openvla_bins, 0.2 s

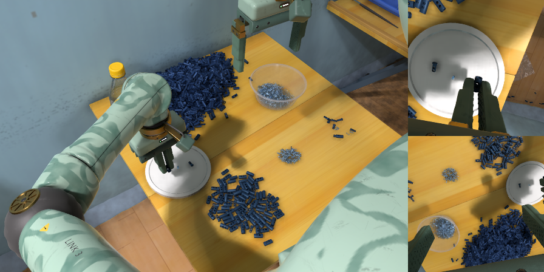R 114 -148 670, 2 65 76, -88 37 -30, 110. L -84 64 825, 9 66 74, -81 49 -33, 8. Camera 728, -2 -65 -76

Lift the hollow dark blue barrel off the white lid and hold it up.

128 128 128 128 128 128 255 130 130 116 122 135 100 0
